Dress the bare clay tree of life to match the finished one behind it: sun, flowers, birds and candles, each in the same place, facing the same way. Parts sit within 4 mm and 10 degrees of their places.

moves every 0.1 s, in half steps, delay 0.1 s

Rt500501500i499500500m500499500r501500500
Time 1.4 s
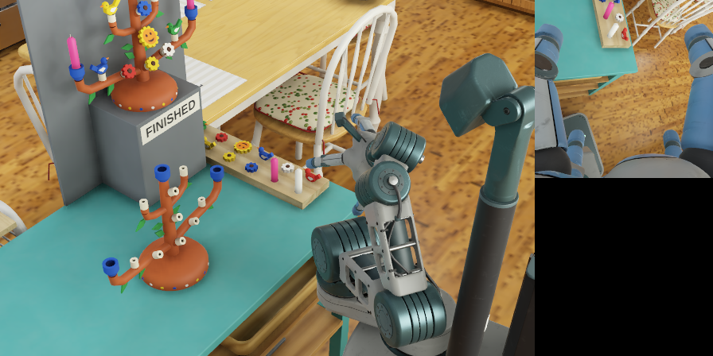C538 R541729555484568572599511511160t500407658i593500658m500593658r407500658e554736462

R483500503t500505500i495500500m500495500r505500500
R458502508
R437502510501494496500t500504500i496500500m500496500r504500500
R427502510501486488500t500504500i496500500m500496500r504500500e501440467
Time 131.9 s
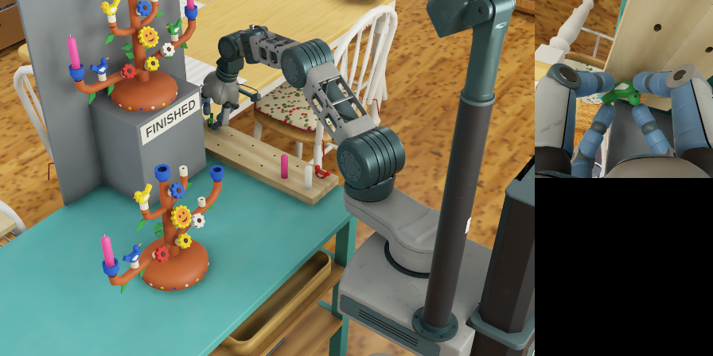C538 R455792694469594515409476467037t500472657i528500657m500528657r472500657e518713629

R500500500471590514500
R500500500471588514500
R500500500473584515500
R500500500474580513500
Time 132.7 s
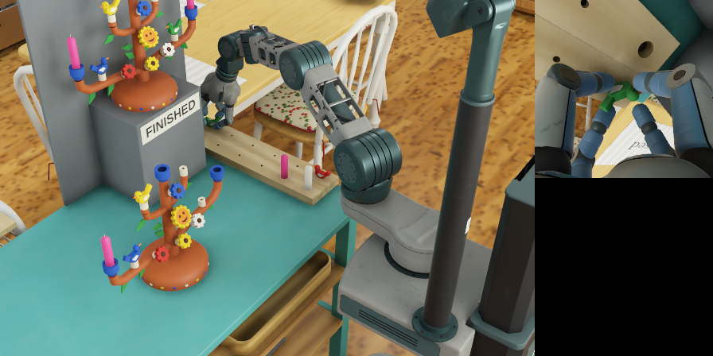C538 R455792694470594515445470578037t500472657i528500657m500528657r472500657e517714629

R501502498488534506500
R502502501489528505500
R500502500493522503500
R500502500496516502500
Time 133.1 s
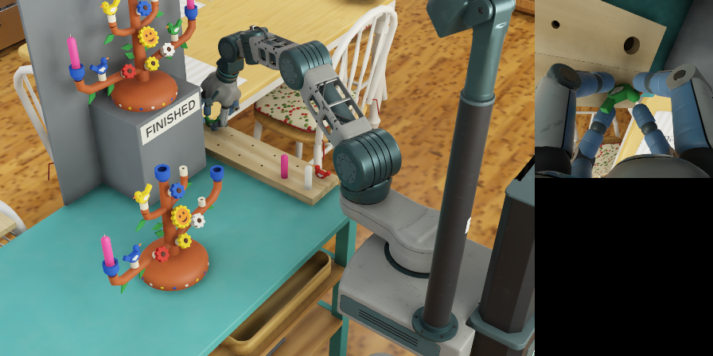C538 R455793694469594515467475591037t500472657i528500657m500528657r472500657e517714629

hold
R500500500499502502500
hold
hold
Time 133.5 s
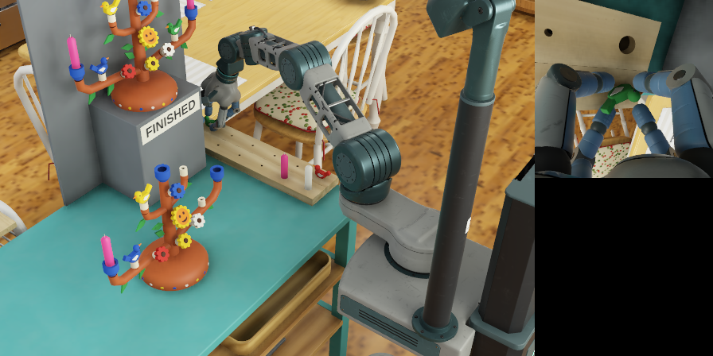C538 R455793694469594515472476593037t500472657i528500657m500528657r472500657e517714629

Rt500504500i496500500m500496500r504500500
hold
Rm500496500r504500500
Rt500504500i496500500m500496500r505500500
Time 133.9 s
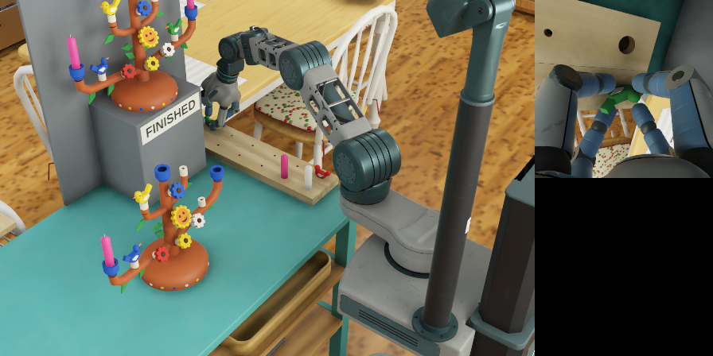C538 R455793694469594515472476593031t500476657i525500657m500525657r475500657e517714629

Rt500504500i501500500m500496500r499500500
Rt500504500i501500500m500496500r499500500
Rt500504501m500496501
Rt500504500m500496500
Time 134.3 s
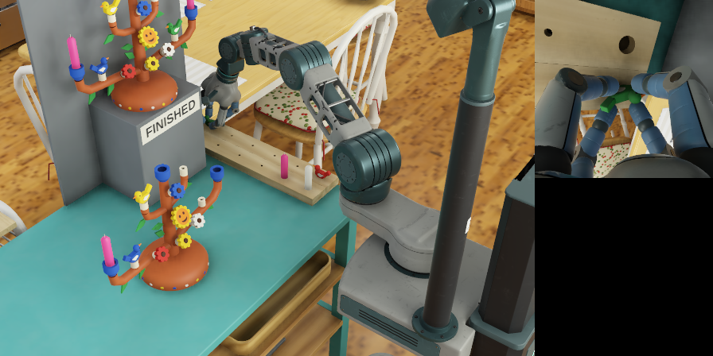C538 R455793694469594515472476593022t500480657i525500657m500521657r475500658e517714629

Rt500505500m500495500
Rt500500499m500494500
Rt500502499i496500499m500496499r504500499
Rt500506497i490500496m500492495r510500496
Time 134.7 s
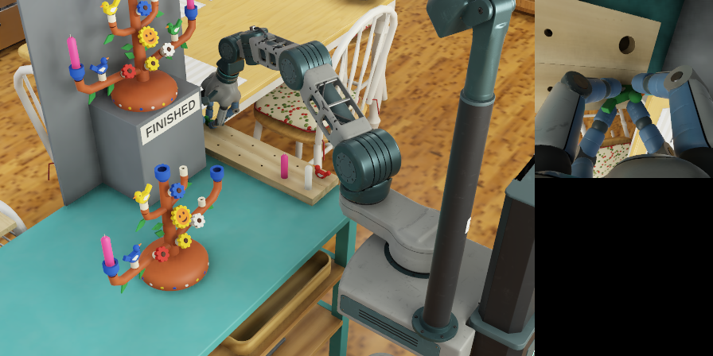C538 R455793694469594515472476593016t500482658i526500658m500517658r474500658e517714629

Rt500510495i485500493m500487492r515500493
Rt500510495i485500493m500486492r515500493
Rm500487493
Ri487500494
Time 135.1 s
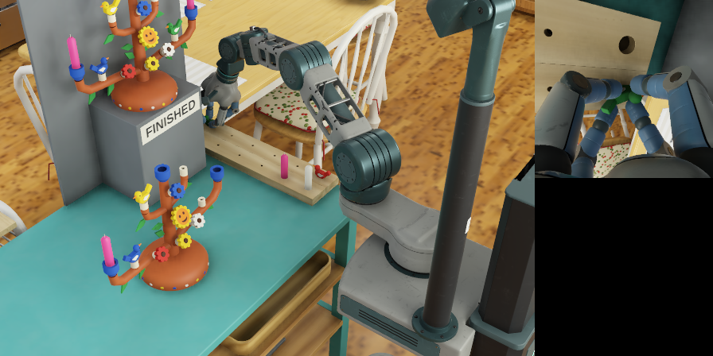C538 R455793694469594515472476593013t500484656i523500656m500516657r476500657e517714629

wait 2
Rt500504498i493500497m500493497r507500497
Rt500499500i500500501m500500501r501500500
Rt500498500i502500500m500502500r498500500
Rt500496500i504500500m500504500r496500500
Rt500492500i506500499m500509499r494500500
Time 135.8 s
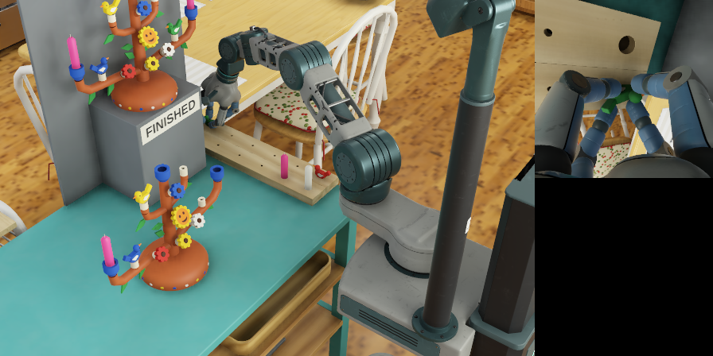C538 R455793694469594515472476593017t500482657i525500657m500518657r475500657e517714629

Rt500491500i507500500m500510500r493500500
Ri503500500m500507500r498500500
Ri497500500r503500500
R500500500500496500500i496500500
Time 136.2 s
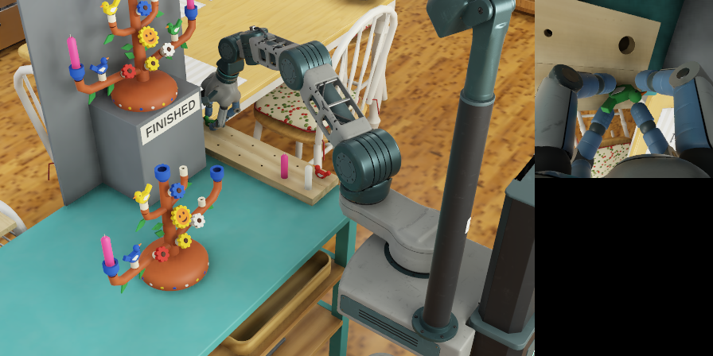C538 R455793694469594515472476593035t500473657i531500657m500527657r470500657e517714629

R502500501500486500500t500500501
R502500501502476501500
R503500502503472502500
R500500500502472501500
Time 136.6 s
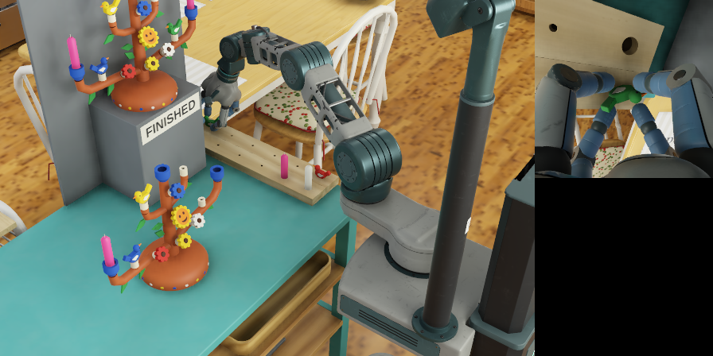C538 R455793694467594512461475589036t500473658i527500657m500527657r473500657e519715631

R500500500502476501500i500500501
R502500501502484501500
R500498500
R500500500500498500500
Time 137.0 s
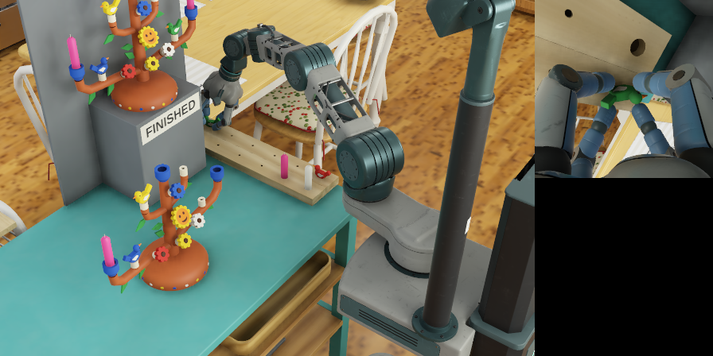C538 R455793694465593509449473581035t500473658i527500658m500527657r473500657e520718633

hold
hold
Rt500505500i494500500m500496501r504500501
hold
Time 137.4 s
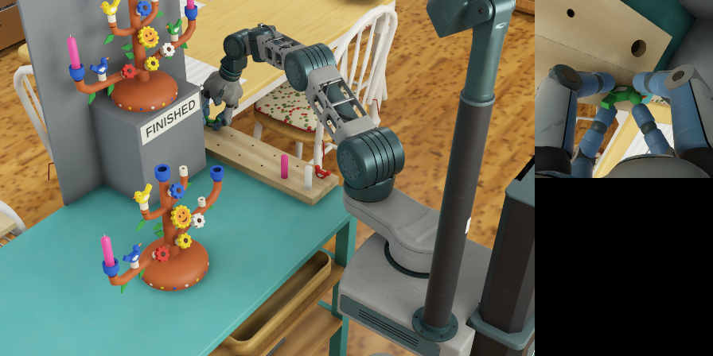C538 R455793694465593508448473581035t500473658i527500658m500527657r473500657e520718633

Rt500506500i494500500m500495500r505500500
Rt500506500i494500500m500494500r506500500
Rt500506500i494500500m500494500r506500500
Rt500502499i496500499m500497499r503500499
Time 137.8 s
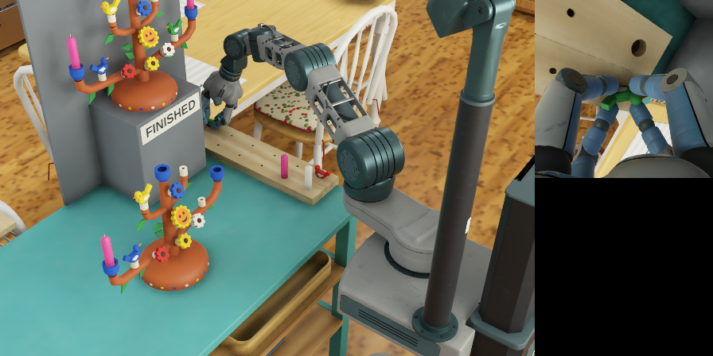C538 R455793694465593508448473581024t500479658i521500658m500523658r478500658e520718633

Rt500505496i491500495m500491495r509500495
Rt500509495i485500492m500486492r515500492
R500492500t500510494i484500491m500484491r516500491
R500476500t500509496i485500492m500485493r515500492
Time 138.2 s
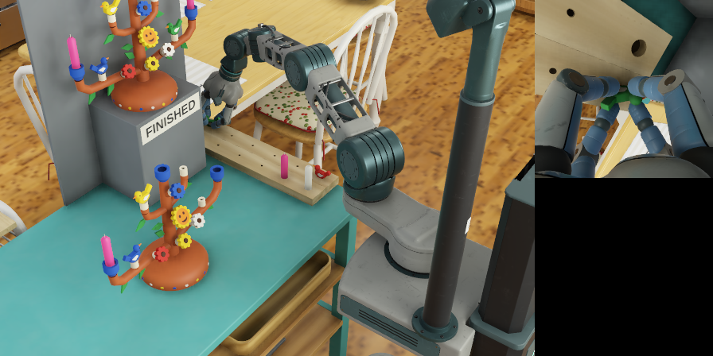C538 R455793694465593508448473581021t500480657i519500658m500521657r480500657e520718633

R502462497m500486493
R506458487500498500500
R517452468500492500500
R529442444499484497500
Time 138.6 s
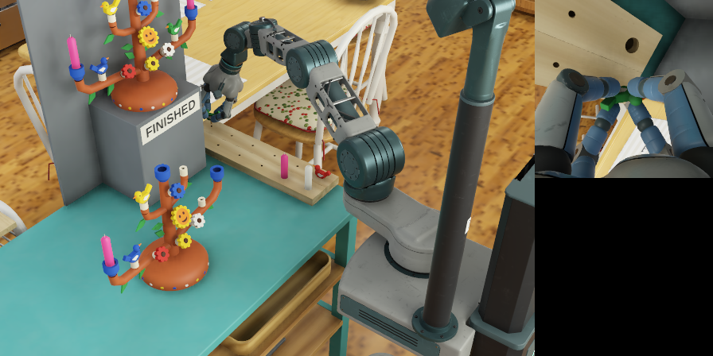C538 R456785692465593508447473581021t500481657i519500657m500521657r480500657e522711630

R538434427501478498500
R540436418502474501500
R537438414502470501500
R536442413502468501500
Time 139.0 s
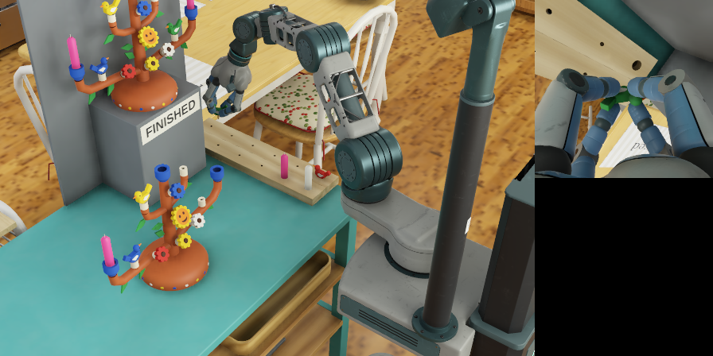C538 R464772677463593504435471571021t500481657i519500657m500521657r480500657e529693617

R532444408502466501500
R531446405502466501500
R528448403502464501500
R525452401502462501500
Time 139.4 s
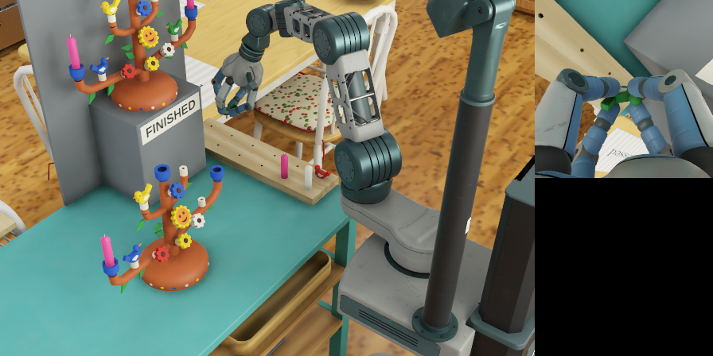C538 R471760658462592498421468553021t500481657i519500657m500521657r480500657e537683603

R520456400501462498500
R516462397499462497500
R508468394498462496500e508488450
R503472393498462496500
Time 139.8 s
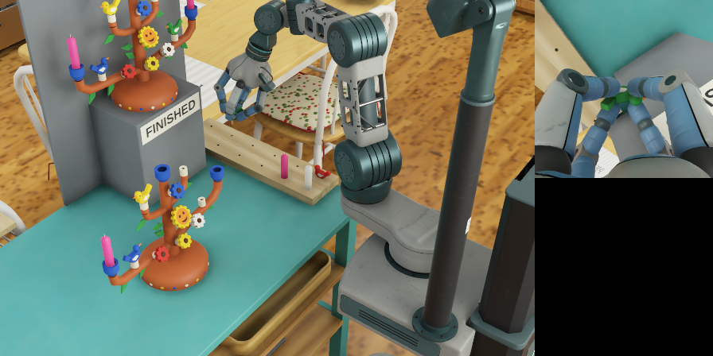C538 R475751636463593490410468529021t500481657i519500657m500521657r480500657e542679590

R495480392496462495500
R487490392496462495500
R475504393496464495500
R463516395496468495500
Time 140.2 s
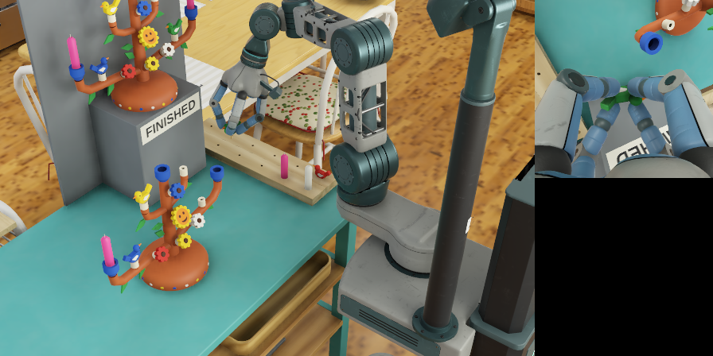C538 R473748613470593480405470505021t500481657i519500657m500521657r480500657e542678582

R455528403495472497500
R449542416496474499500
R451546437497480501500
R462540459499486502500
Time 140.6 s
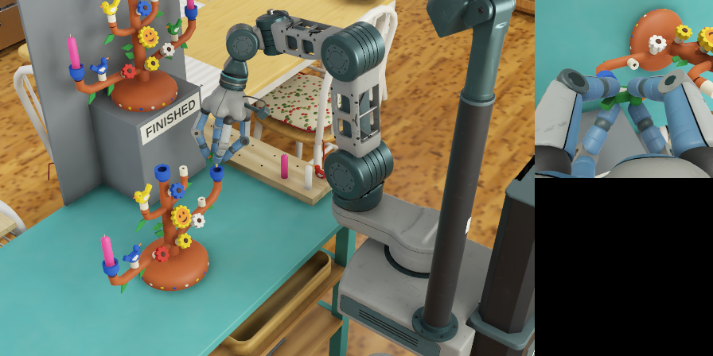C538 R464755593477593472405472486021t500481657i519500657m500521657r480500657e534678579

R478526480
R490510493
hold
hold
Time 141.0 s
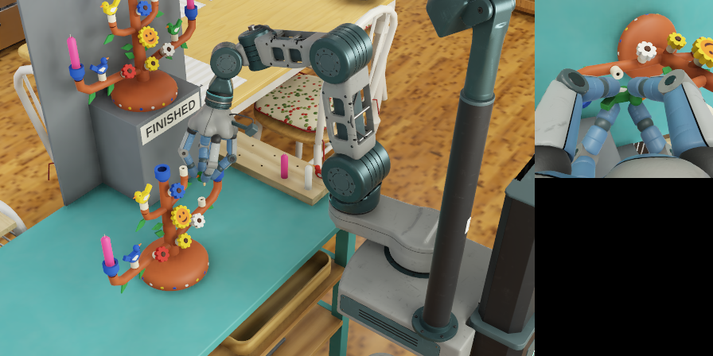C538 R459759589478593471406472482021t500481657i519500657m500521657r480500657e532679579

hold
R496514492
R491528484503502499500
R491532482504504498500
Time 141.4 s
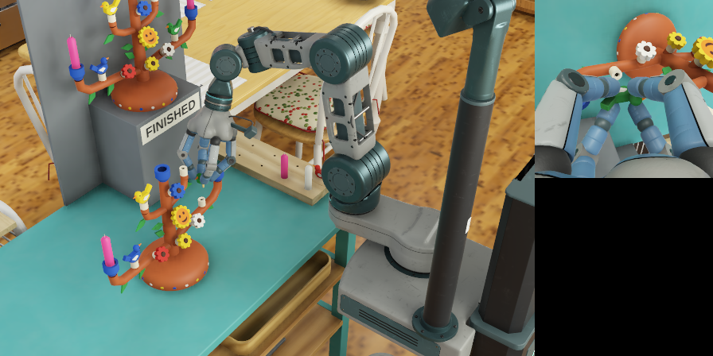C538 R458762588478593471406472483021t500481657i519500657m500521657r480500657e531679578

R495528487
R497522493
R500520500
R500520500
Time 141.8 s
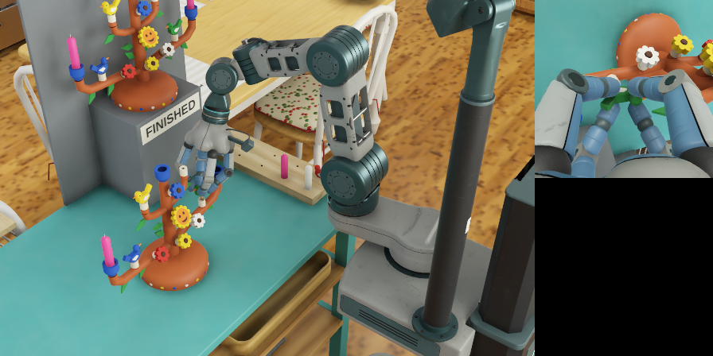C538 R457768586478594473405473483021t500481657i519500657m500521657r480500657e530679577

R502520501
R500514500
hold
hold
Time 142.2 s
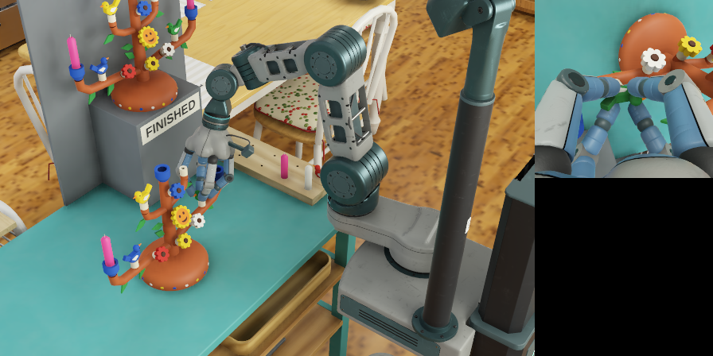C538 R458770586478594473405473483021t500481657i519500657m500521657r480500657e529679577

Rt500506497i489500494m500489495r511500495
Rt500502499i496500498m500496498r504500498
Rt500499500i501500500m500501500r499500500
Rt500497500i503500500m500503500r497500500
Rt500495500i505500500m500505500r495500500
Rt500490500i510500500m500509500r491500500
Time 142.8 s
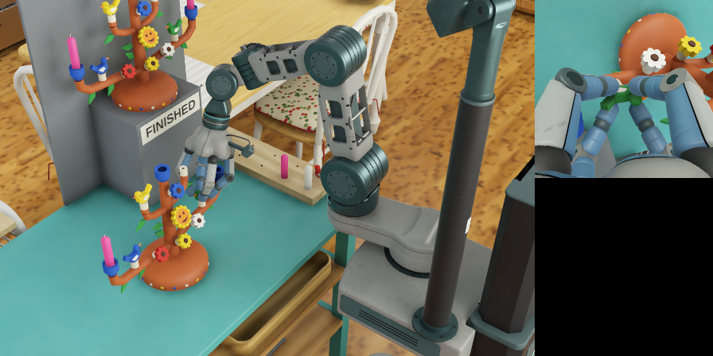C538 R458770586478594473405473483027t500478657i522500657m500524657r477500657e529679577

Rm500507500r491500500
Rt500495500i506500500m500504500r495500500
R502496501i502500500r499500500
R500482500
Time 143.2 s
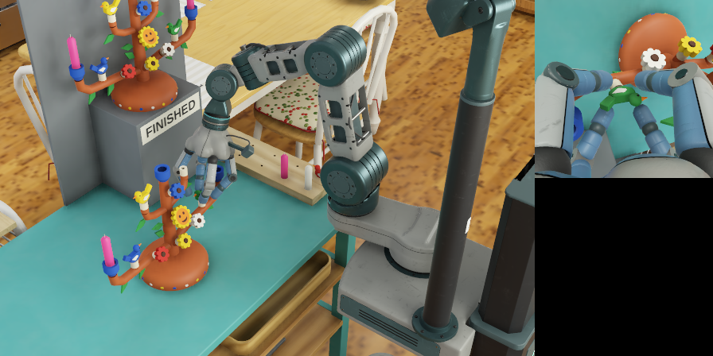C538 R458770586478594473405473483041t500470657i530500657m500530657r469500657e529679577

R501466503
R502454511502496501500
R507446525506490502500
R520436545513482506500
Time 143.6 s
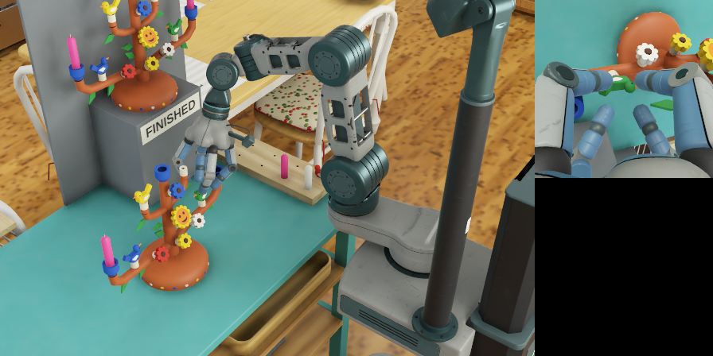C538 R458761589478594474406472480041t500470657i530500657m500530657r470500657e532679577

R533432562516476511500
R543440568520472514500
R549454566523472513500
R552464558525472513500
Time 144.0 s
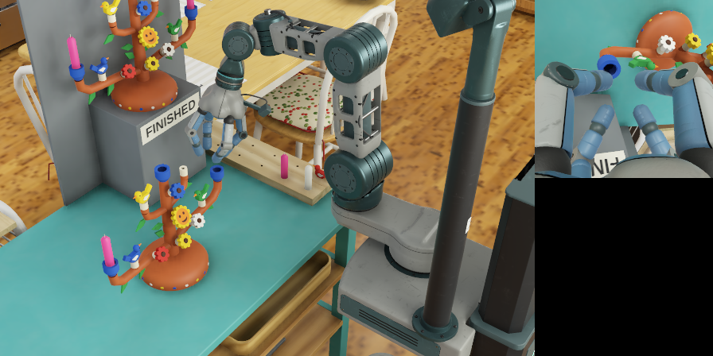C538 R466749602473595483415468458041t500470657i530500657m500530657r470500657e542678577

R556472553525472513500
R560480551525472510500
R562488550526472508500
R565496547525470505500
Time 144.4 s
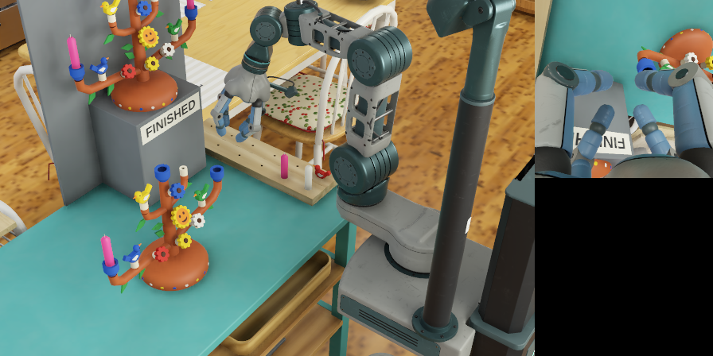C538 R479744614467594495429472436041t500470657i530500657m500530657r470500657e553678572

R567502544523470501500
R571508542521468498500e528508478
R573516538521466495500
R573522536518466491500
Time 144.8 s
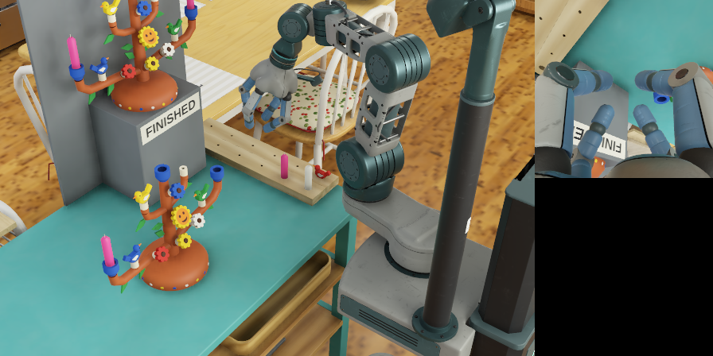C538 R494746623467594502447483417041t500470657i530500657m500530657r470500657e559680568

R571528534515466486500
R569534531511466484500
R567540527508466481500
R565546523505466479500
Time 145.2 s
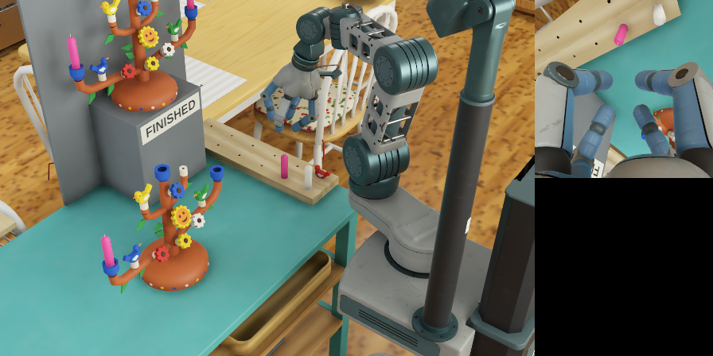C538 R509753630476597503468495405041t500470657i530500657m500530657r470500657e562680569

R563554522503466478500
R560562519503466478500
R557572515500466478500
R551584514501468481500
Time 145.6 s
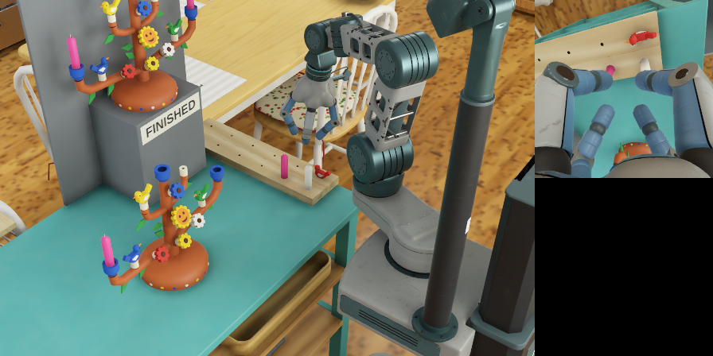C538 R522766634491600500493499400041t500470657i530500657m500530657r470500657e563679575

R542590510501470484500
R525578505504476488500
R511556502503484492500
R503530499502492497500
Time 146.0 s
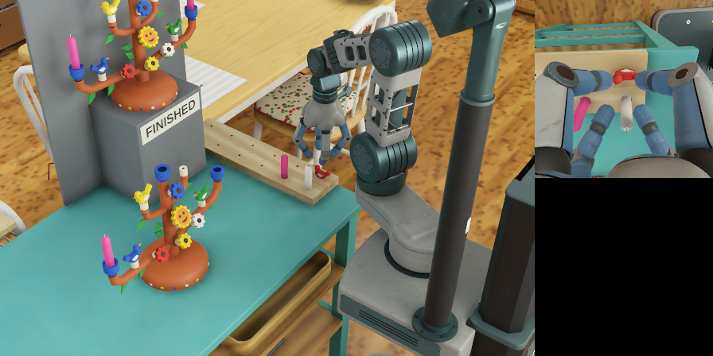C538 R529782635500600499510499401041t500470657i530500657m500530657r470500657e560678584

hold
hold
R500500500
R500504500
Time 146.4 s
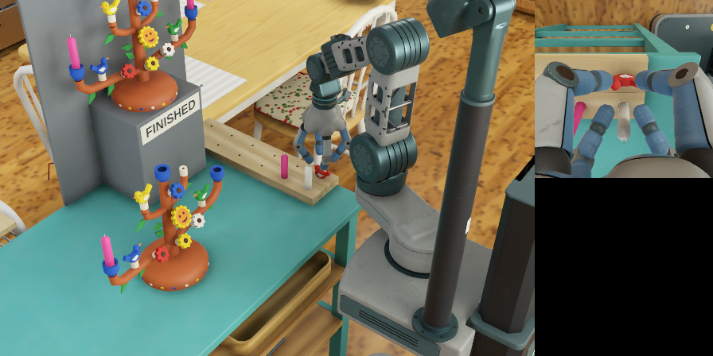C538 R529783635500600500512500401041t500470657i530500657m500530657r470500657e560678584

R500518500
R498534499500498500500
R498542499
R500544500
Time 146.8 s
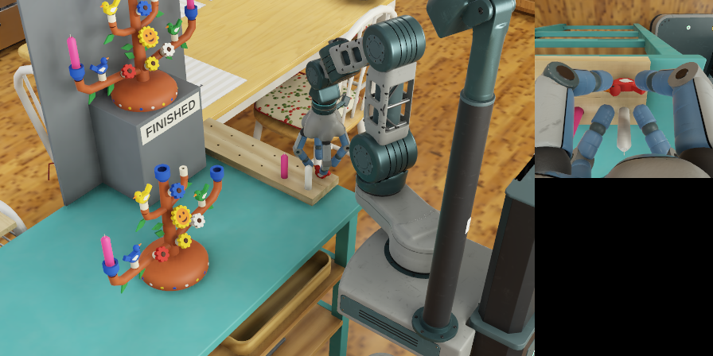C538 R529790635500600500513500401041t500470657i530500657m500530657r470500657e557678588

R500534500
R500522500
hold
hold
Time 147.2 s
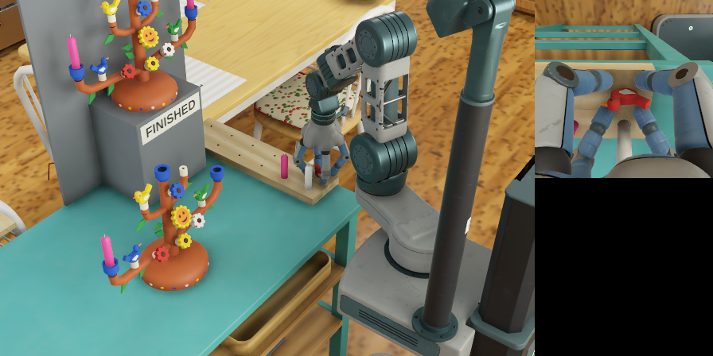C538 R529795635500600500513500401041t500470657i530500657m500530657r470500657e555678592

hold
Rt500504500i495500500m500496500r504500500
hold
Rm500496500r504500500
Rt500504500i495500500m500496500r504500500
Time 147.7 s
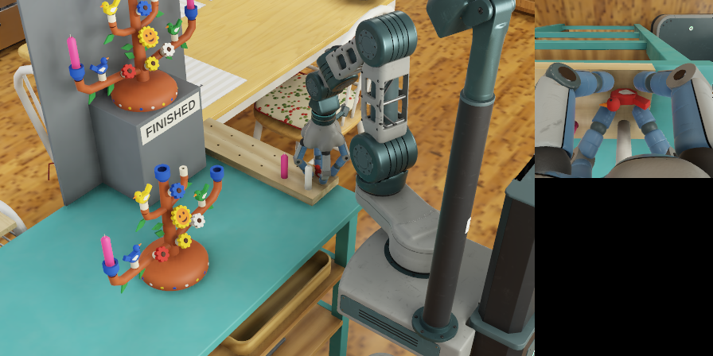C538 R529795635500600500513500401035t500473657i527500657m500527657r473500657e555678592

Ri495500500m500496500r504500500
Rt500504500i495500500m500496500r504500500
Rt500504500i495500500m500496500r504500500
Ri495500500m500496500r504500500
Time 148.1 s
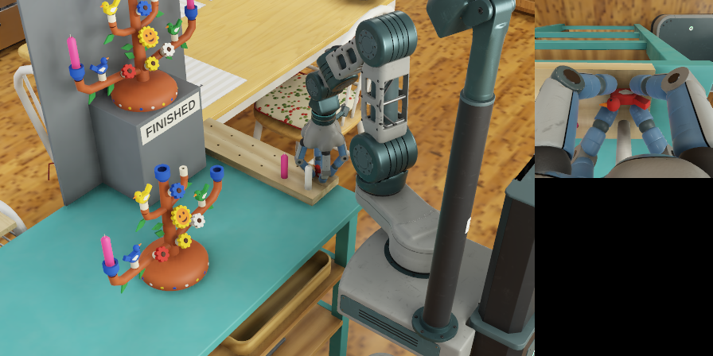C538 R529795635500600500513500401025t500478657i521500658m500522658r478500657e555678592

Rt500501501i500500499m500501500r505500500
Rt500501499i495500498m500496498r504500498
Rt500505497i490500495m500490495r509500495
Rt500509495i484500492m500484492r514500492
R500492500m500485493
